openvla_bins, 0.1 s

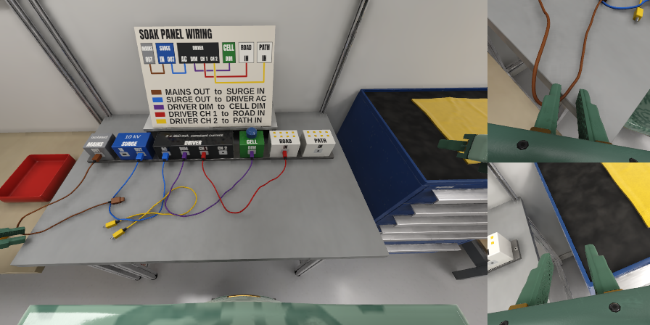R 487 -38 445, 15 -18 97, 98 15 -12, 40. L -615 200 532, 61 3 80, 61 62 -49, 20. Base. Head 0 52. Camera 562, 0 -62 -79

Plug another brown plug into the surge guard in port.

128 128 128 128 128 128 92 128 128 128 128 128 128 47 128 128 128 128 128
